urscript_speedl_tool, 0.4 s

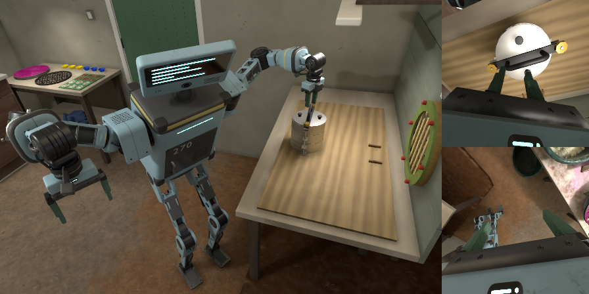R -391 545 528, 0 100 0, -79 0 -61, 110. L 396 692 1297, 1 100 0, 79 -1 61, 40. Base. Camera 973, -4 58 81, 100 7 0

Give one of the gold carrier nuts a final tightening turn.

speedl(in_tool([0.000, 0.000, 0.000, 0.00, 0.00, 0.00]), a=5) # right
rq_move(0) # right
speedl(in_tool([-0.052, -0.099, 0.007, -0.01, -0.01, -1.66]), a=5) # left
rq_move(162) # left
set_base([0.000, 0.000, 0.000])
